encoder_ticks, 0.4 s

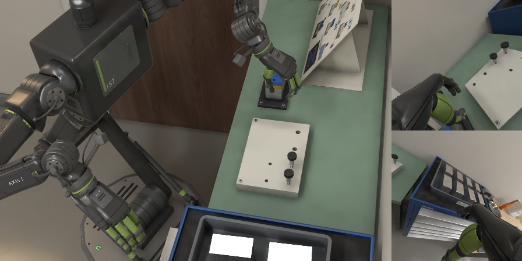R joints 13 83 10 125 76 -82 34, 401 -375 203, 0 0 -100, 100 0 0, 96, tips 15 -12 123, 21 106 124, 4 106 125, -13 107 122, -28 104 102. L joints 110 60 -111 123 59 -72 79, 473 247 132, 0 1 -100, -99 -17 -1, 37, tips 15 -21 124, 24 -73 125, 6 -73 125, -10 -40 66, -21 -39 59. Torso joints 419. Base. Camera 1031 -796 1302, -44 51 -74, 82 57 -10
2190,2990,2159,3470,2912,1118,2434,96,15,-12,123,21,106,124,4,106,125,-13,107,122,-28,104,102,3297,2733,780,3450,2716,1233,2951,37,15,-21,124,24,-73,125,6,-73,125,-10,-40,66,-21,-39,59,419,0,0,2048

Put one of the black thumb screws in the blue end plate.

2190,2988,2161,3471,2912,1115,2433,96,15,-12,123,21,106,124,4,106,125,-13,107,122,-28,104,102,3260,2515,801,3298,2736,1230,3024,37,15,-21,124,24,-73,125,6,-73,125,-10,-40,66,-21,-39,59,419,0,0,2048
